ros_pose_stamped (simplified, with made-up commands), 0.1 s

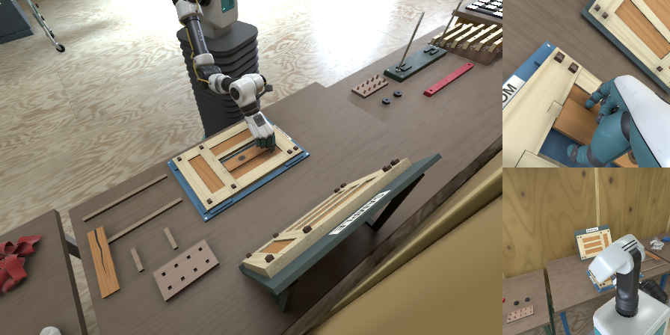R 599 -411 862, 0 0 -100, 97 -26 0, 39, tips 15 10 124, 15 84 125, 6 43 74, -10 40 66, -22 39 59. Base. Camera 1002 -924 1560, -42 45 -79, 77 63 -6
pose: {position: {x: 0.5992, y: -0.4109, z: 0.8620}, orientation: {x: 0.794, y: 0.607, z: -0.001, w: 0.002}}
gripper: {position: 0.0389}
thumb: {thumb_x: 0.0149, thumb_y: 0.0097, thumb_z: 0.1241}
index: {index_x: 0.0146, index_y: 0.0839, index_z: 0.1253}
middle: {middle_x: 0.0064, middle_y: 0.0433, middle_z: 0.0742}
ring: {ring_x: -0.0098, ring_y: 0.0400, ring_z: 0.0660}
little: {little_x: -0.0217, little_y: 0.0391, little_z: 0.0587}
base: {forward: 0.0000, left: 0.0000, turn_left: 0.000}

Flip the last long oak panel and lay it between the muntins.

pose: {position: {x: 0.6051, y: -0.3900, z: 0.8606}, orientation: {x: 0.794, y: 0.608, z: -0.001, w: 0.002}}
thumb: {thumb_x: 0.0150, thumb_y: 0.0092, thumb_z: 0.1241}
index: {index_x: 0.0146, index_y: 0.0846, index_z: 0.1248}
middle: {middle_x: 0.0064, middle_y: 0.0434, middle_z: 0.0736}
ring: {ring_x: -0.0099, ring_y: 0.0401, ring_z: 0.0657}
little: {little_x: -0.0211, little_y: 0.0391, little_z: 0.0594}
